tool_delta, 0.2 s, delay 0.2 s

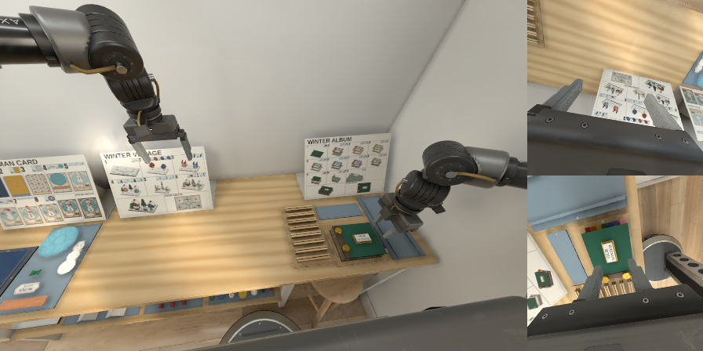R 401 546 287, 0 100 1, 12 1 -99, 46. L -282 336 401, 0 100 0, -99 0 -13, 110. Base. Camera 715, 0 72 70, 100 0 0

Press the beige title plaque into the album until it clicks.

R501502495499500500500 L499500500500500500500 B500500500
